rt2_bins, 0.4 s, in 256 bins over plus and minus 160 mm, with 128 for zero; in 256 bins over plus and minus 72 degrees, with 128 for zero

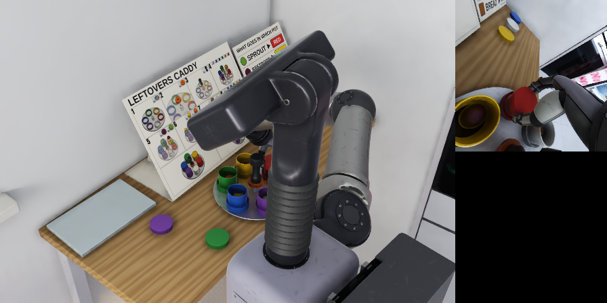R 452 -444 60, 0 0 -100, -29 -96 0, 53, tips 13 6 104, 20 72 105, 5 72 105, -8 36 47. Base. Camera -259 413 950, 57 -55 -61, -69 -72 0

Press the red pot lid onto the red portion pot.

0 128 129 135 128 128 128 47 128 117 128 128 137 128 128 137 128 128 128 130 128 128 128
